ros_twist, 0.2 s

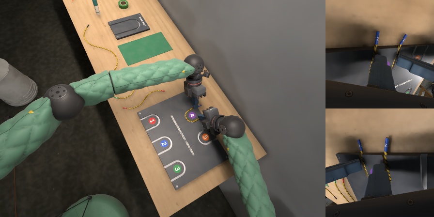R 796 -399 32, 39 40 -83, -59 -59 -56, 0. L 843 -360 32, -43 -36 -83, -59 -59 56, 0. Camera 452 -245 784, 40 4 -92, 29 -95 9

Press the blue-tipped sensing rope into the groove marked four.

right_twist: {linear: {x: -0.002, y: 0.002, z: -0.022}, angular: {x: 0.00, y: 0.00, z: 0.00}}
right_gripper: {position: 0.000}
left_twist: {linear: {x: -0.004, y: -0.002, z: -0.021}, angular: {x: 0.00, y: 0.00, z: 0.00}}
left_gripper: {position: 0.000}
